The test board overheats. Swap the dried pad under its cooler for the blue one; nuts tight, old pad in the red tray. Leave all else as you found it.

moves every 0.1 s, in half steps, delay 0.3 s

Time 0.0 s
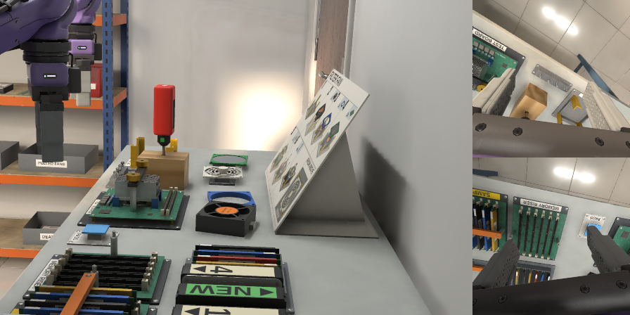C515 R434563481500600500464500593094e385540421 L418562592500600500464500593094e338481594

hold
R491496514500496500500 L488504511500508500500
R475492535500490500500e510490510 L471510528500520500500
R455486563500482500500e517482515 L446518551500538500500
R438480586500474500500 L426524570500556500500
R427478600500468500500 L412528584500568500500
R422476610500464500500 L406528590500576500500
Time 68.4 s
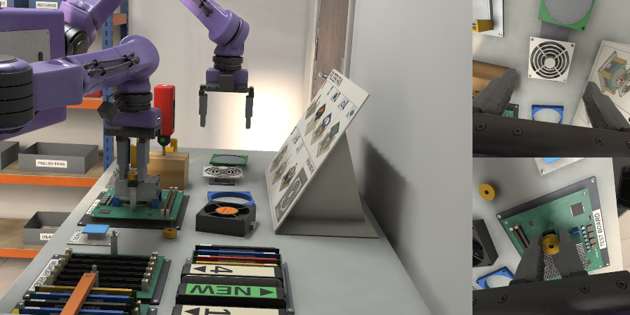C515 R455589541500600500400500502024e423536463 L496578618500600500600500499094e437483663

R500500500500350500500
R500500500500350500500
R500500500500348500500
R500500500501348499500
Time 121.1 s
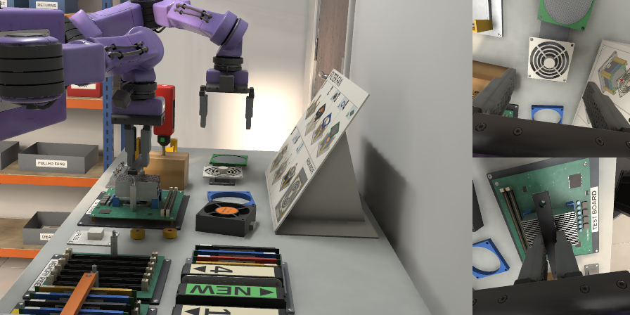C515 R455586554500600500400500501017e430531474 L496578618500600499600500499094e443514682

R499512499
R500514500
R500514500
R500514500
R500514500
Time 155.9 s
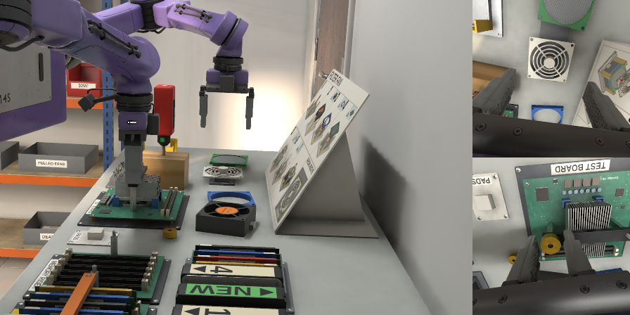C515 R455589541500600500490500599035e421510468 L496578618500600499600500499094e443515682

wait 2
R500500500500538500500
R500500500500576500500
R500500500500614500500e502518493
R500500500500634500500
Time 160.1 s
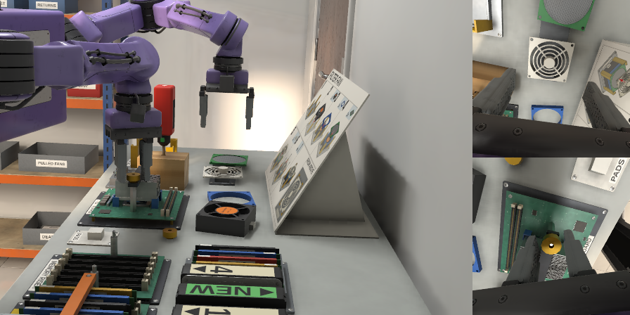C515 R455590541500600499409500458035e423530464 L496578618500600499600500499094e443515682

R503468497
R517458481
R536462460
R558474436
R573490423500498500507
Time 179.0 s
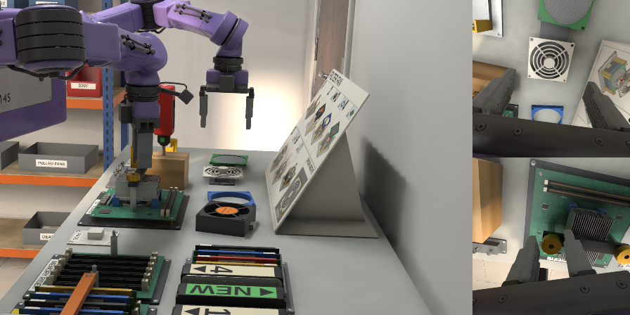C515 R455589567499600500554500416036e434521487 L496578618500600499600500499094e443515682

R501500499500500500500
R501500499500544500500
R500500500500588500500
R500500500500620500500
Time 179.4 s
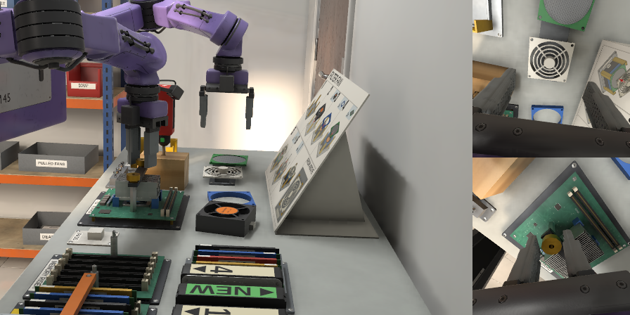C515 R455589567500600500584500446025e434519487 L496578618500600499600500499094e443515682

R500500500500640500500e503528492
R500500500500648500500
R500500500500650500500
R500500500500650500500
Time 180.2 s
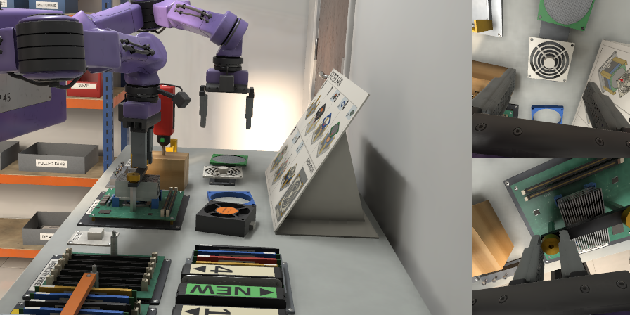C515 R455589567500600500462500407025e435526486 L496578618500600499600500499094e443515682

R500500500500650500500
R500500500500650500500
R499500501500652500500
R499500501500644500500
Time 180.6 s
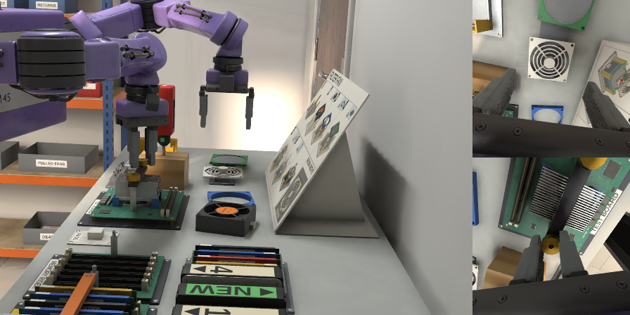C515 R455589566500600500406500466025e435531485 L496578618500600499600500499094e443515682

R500500500500606500500
hold
hold
hold
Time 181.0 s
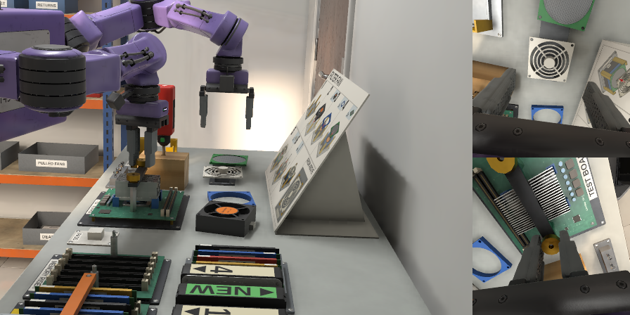C515 R455589566500600500409500542025e435537485 L496578618500600499600500499094e443515682

R500500500500502500500
hold
hold
hold
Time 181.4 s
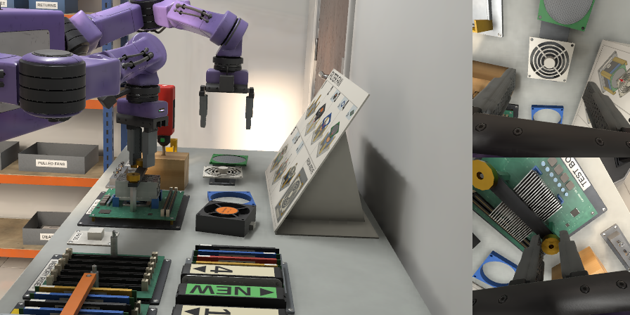C515 R455589566500600500414500551025e435538485 L496578618500600499600500499094e443515682

R500500500500488500510
R500500500500470500500
R500500500500430500500
R500498500500394500500
R500498500500366500500
R500500500500356500500
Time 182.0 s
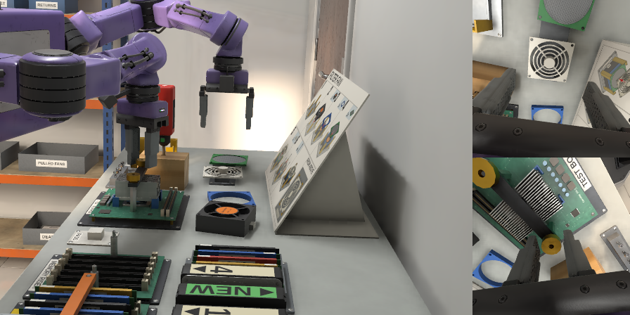C515 R455589567500600500410500543035e435537485 L496578618500600499600500499094e443515682

R500500500501350501500
R500500500501350501500
R500500500500348500500
R500498500500350500500
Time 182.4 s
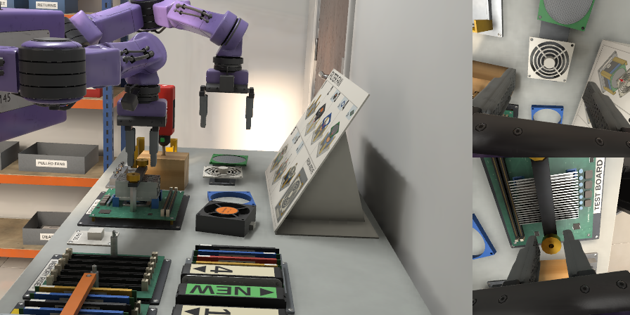C515 R455589567500600500403500474035e435531485 L496578618500600499600500499094e443515682

R500498500500350500500
R500498500500350500500
R500500500500348500500
R500500500501356499500
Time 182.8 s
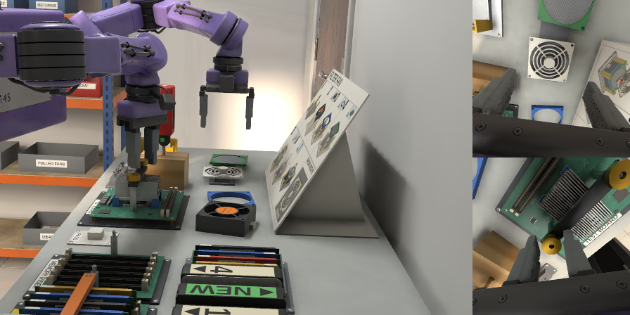C515 R455589567500600500454500411035e435525486 L496578618500600499600500499094e443515682

R499500499501394501500
R499500499501442501480
R499500499500490500500
R500500500500524500500
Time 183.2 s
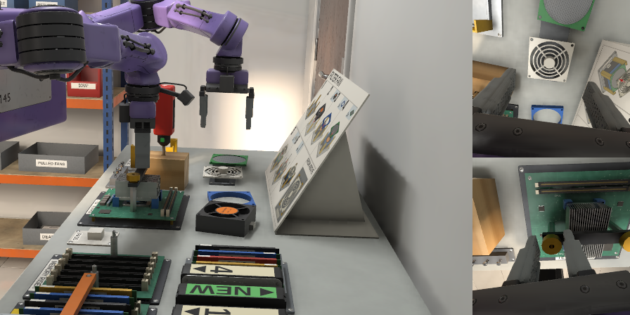C515 R455589567500600500533500406035e434521487 L496578618500600499600500499094e443515682

R500500500500568500500
R500500500500606500500e503526494
R500500500500634500500
R500500500500646500500
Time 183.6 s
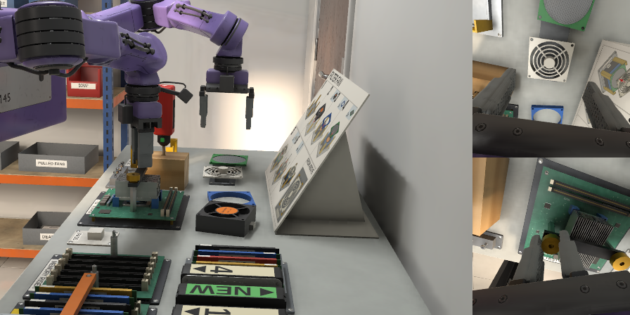C515 R455589567500600500541500409025e434521486 L496578618500600499600500499094e443515682

R500500500500650500500
R500500500500650500500
R500500500500650500500
R500500500500650500500
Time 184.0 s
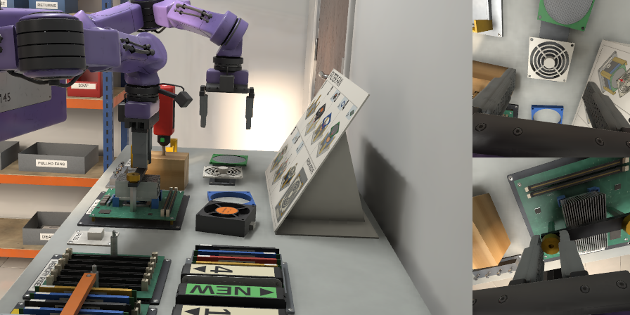C515 R455589567500600500472500404025e435526486 L496578618500600499600500499094e443514682

R500500500500652500500
R500500500500652500500
R500500500500652500500
R500500500500644500500
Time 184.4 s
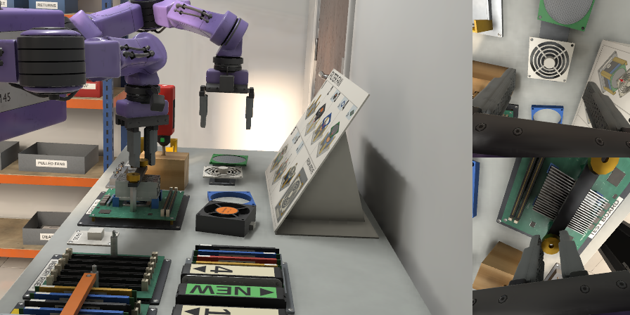C515 R455589567500600500410500456025e435532485 L496578618500600499600500499094e443514682

R500500500500604500500
R500500500500560500500
hold
hold
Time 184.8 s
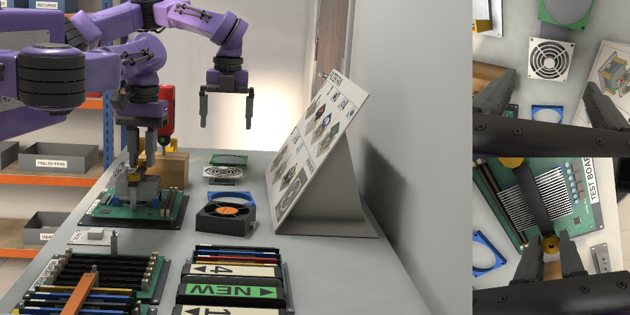C515 R455589567500600500407500536025e435537485 L496578618500600499600500499094e443514682

hold
hold
R500500500500488500510
R500500500500470500500
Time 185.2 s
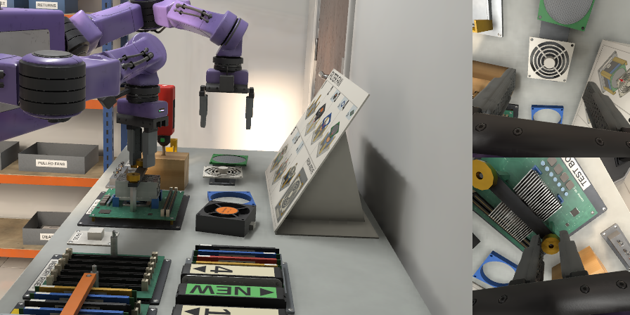C515 R455589567500600500414500551025e435538485 L496578618500600499600500499094e443514682

R500500500500430500500
R500500500500394500500
R500498500500366500500
R499500499500354500500
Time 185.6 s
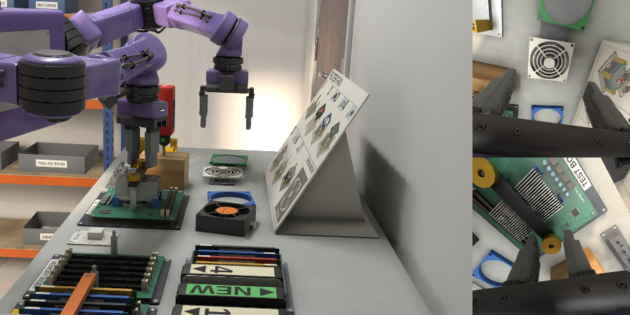C515 R455589567500600500410500544035e435537485 L496578618500600499600500499094e443514682

R500498500500350500500
R499500499500350500500
R500500500500350500500
R500500500500350500500
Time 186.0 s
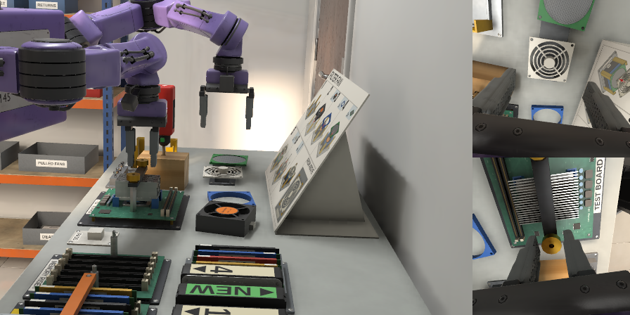C515 R455589567500600500403500474035e435531485 L496578618500600499600500499094e443514682

R500500500500348500500
R500498500500348500500
R500498500500348500500
R500498500500356500500
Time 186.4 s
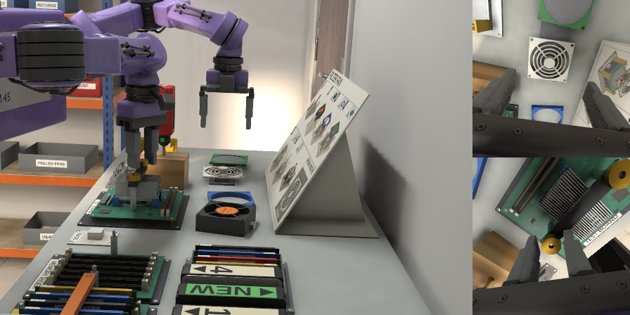C515 R455589567500600500454500411035e435526486 L496578618500600499600500499094e443514682

R499500499500396500500
R500500500501444501480
R500500500501490501500
R500500500500524500500
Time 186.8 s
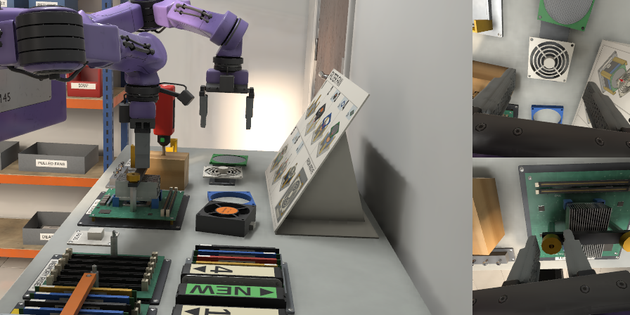C515 R455589567500600500534500406035e434521487 L496578618500600499600500499094e443514682

R500500500500566500500
R500500500500606500500
R500500500500634500500
R500500500500646500500
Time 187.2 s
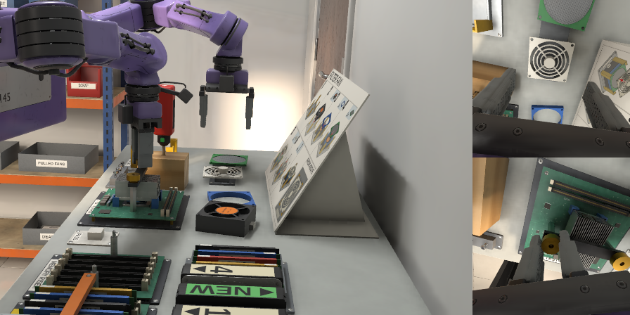C515 R455589567500600500541500409025e434521487 L496578618500600499600500499094e443514682

R500500500500650500500e503536494
R500500500500650500500
R500500500500650500500
R500500500500650500500
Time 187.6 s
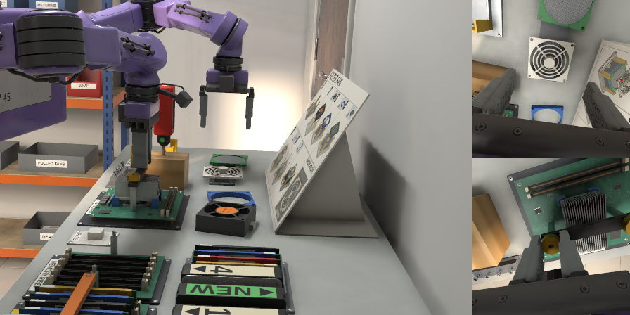C515 R455589567500600500472500404025e435525486 L496578618500600499600500499094e443514682

R500500500500652500500
R500500500500652500500
R500500500500652500500
R500500500500644500500
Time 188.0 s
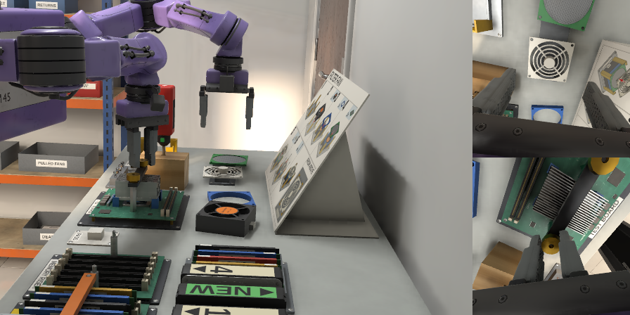C515 R455589567500600500410500456025e435531485 L496578618500600499600500499094e443514682

R500500500500604500500
R500500500500560500500
hold
hold
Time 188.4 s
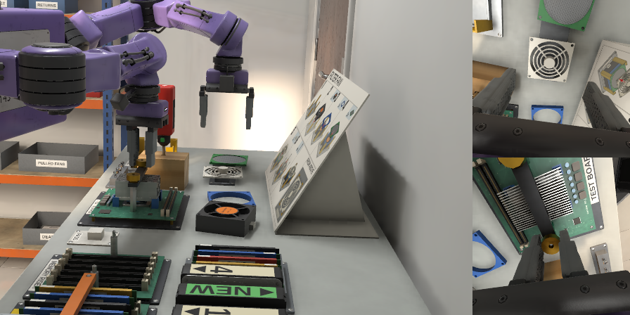C515 R455589567500600500407500536025e435537485 L496578618500600499600500499094e443514682

hold
hold
R500500500500488500510
R500500500500470500500
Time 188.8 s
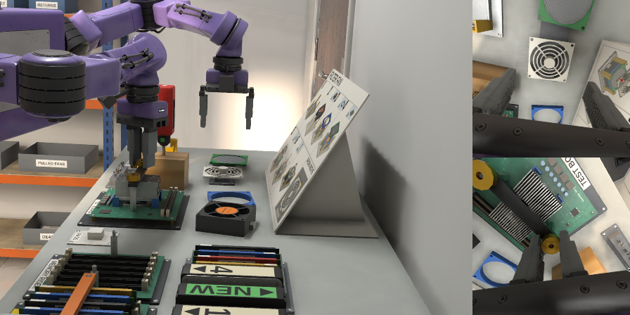C515 R455589567500600500414500551025e435538485 L496578618500600499600500499094e443514682

R500500500500430500500
R500500500500394500500
R500500500500366500500
R500500500500354500500
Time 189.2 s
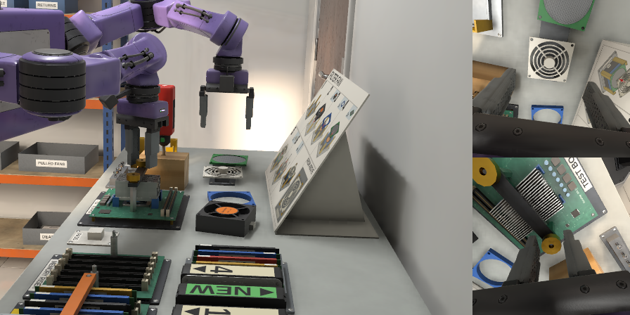C515 R455589567500600500408500539035e435537485 L496578618500600499600500499094e443514682

R500500500500350500500
R500498500500350500500
R499500499500350500500
R500498500500350500500
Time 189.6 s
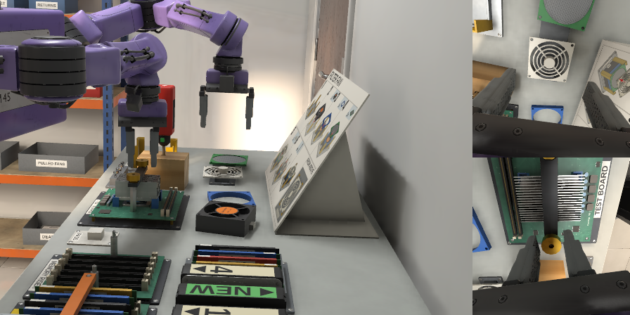C515 R455589567500600500407500464035e435531485 L496578618500600499600500499094e443514682

R500500500500348500500
R500500500500348500500
R500500500501348501500
R500498500501356501500
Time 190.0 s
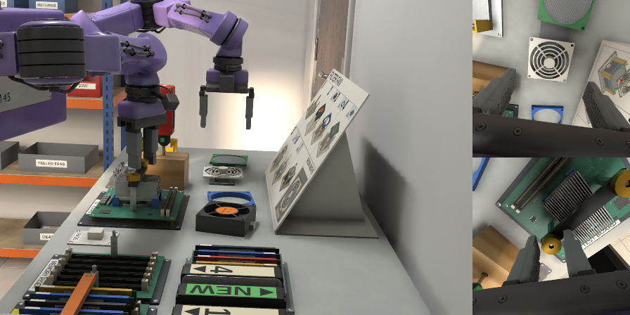C515 R455589567500600500464500407035e435525486 L496578618500600499600500499094e443514682

R499500499500396500500
R499498499500444500480
R499500499500490500500
R500500500500524500500
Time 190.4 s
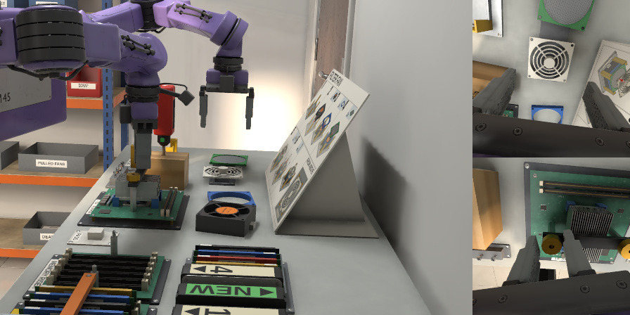C515 R455589567500600500540500408035e434521487 L496578618500600499600500499094e443514682

R500500500500566500500
R500500500500606500500
R500500500500634500500
R500500500500646500500
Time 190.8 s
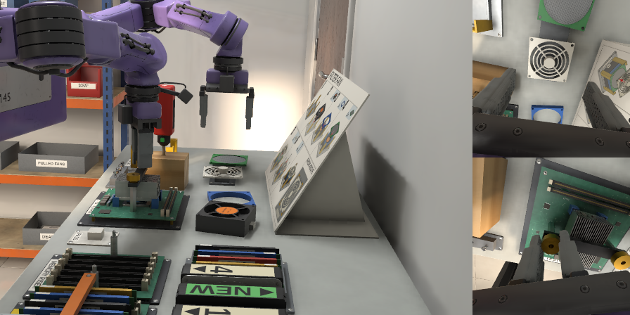C515 R455589567500600500536500407025e434521487 L496578618500600499600500499094e443514682

R500500500500650500500
R500500500500650500500e502536493
R500500500500650500500
R500500500500650500500
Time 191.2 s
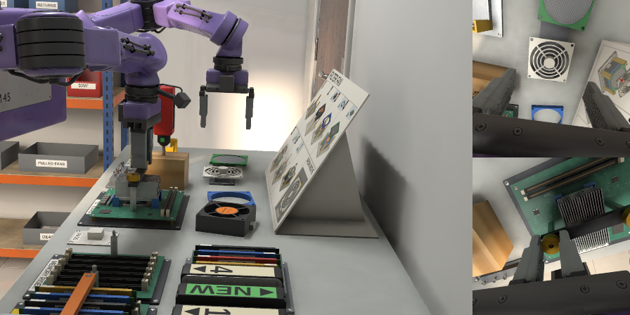C515 R455589567500600500462500408025e435525486 L496578618500600499600500499094e443514682

R500500500500652500500
R500500500500652500500
R500500500500652500500
R500500500500644500500
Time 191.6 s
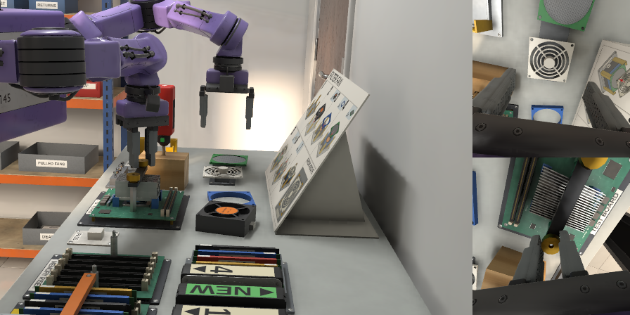C515 R455589567500600500406500466025e435531485 L496578618500600499600500499094e442515682

R500500500500606500500
hold
hold
hold
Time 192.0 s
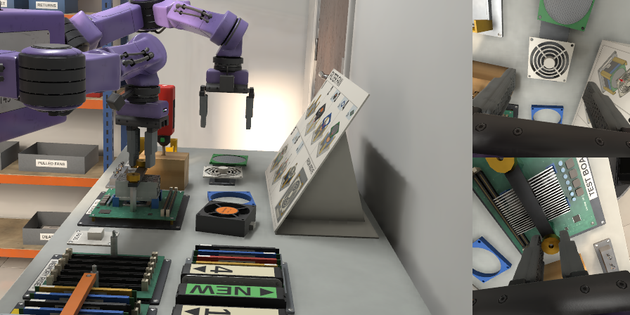C515 R455589567500600500409500542025e435537485 L496578618500600499600500499094e443515682

hold
hold
R500500500500488500510
R500500500500470500500
R500500500500432500500
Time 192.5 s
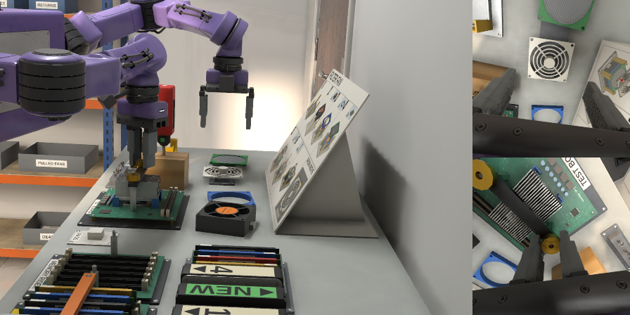C515 R455589567500600500414500551025e435537485 L496578618500600499600500499094e443515682

R500500500500394500500
R499500499500366500500
R500498500500354500500
R500500500500350500500
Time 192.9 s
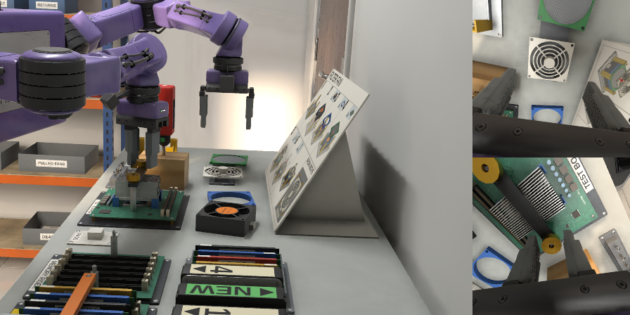C515 R455589567500600500405500532035e435535485 L496578618500600499600500499094e443515682

R500498500500350500500
R500500500500350500500
R500500500500350500500
R500500500500348500500
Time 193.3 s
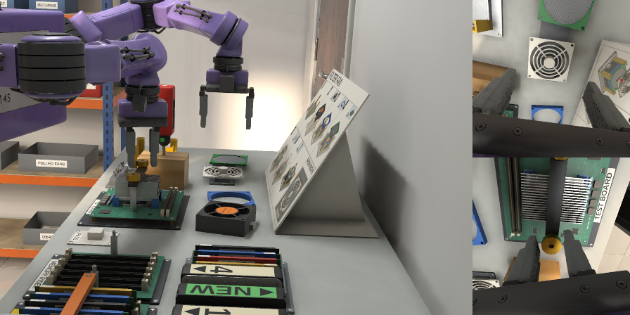C515 R455589567500600500411500455035e435529485 L496578618500600499600500499094e443515682

R500498500500348500500
R499500499500348500500
R499500499501358501500
R499500499501396501500
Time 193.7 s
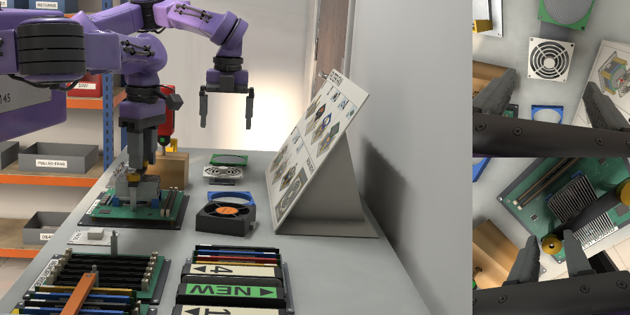C515 R455589567500600500474500404035e435524486 L496578618500600499600500499094e443515682

R500498500500442500480
R500498500500488500500
R500500500500524500500
R500500500500568500500
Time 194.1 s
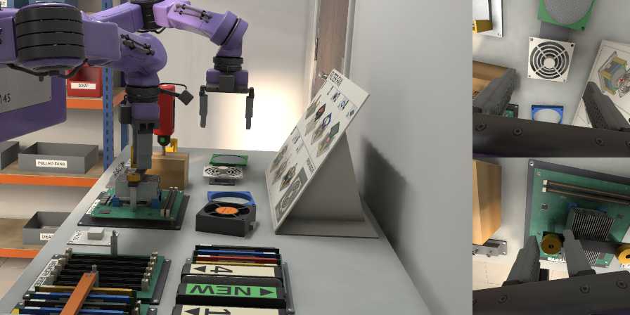C515 R455589567499600500544500410034e434521487 L496578618500600499600500499094e443515682

R500500500500606500500
R500500500500634500500
R500500500499646499500
R500500500499650499500e503532494
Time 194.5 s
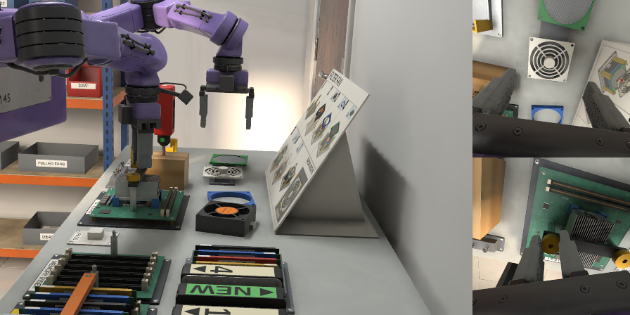C515 R455589567499600500529500404025e434522486 L496578618500600499600500499094e443515682

R500500500499650499500
R500500500500650500500
R500500500500650500500
R500500500500652500500
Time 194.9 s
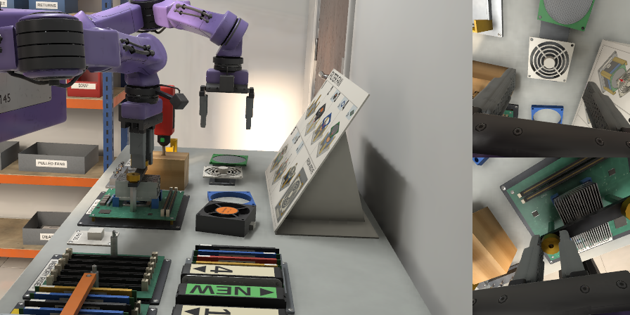C515 R455589567500600500452500412025e435527485 L496578618500600499600500499094e443515682

R500500500500652500500
R500500500500652500500
R500500500500644500500
R500500500500606500500
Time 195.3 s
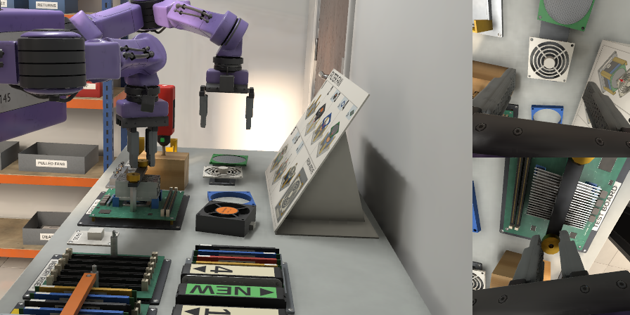C515 R455589567500600500403500476025e435532485 L496578618500600499600500499094e443515682

hold
hold
hold
hold
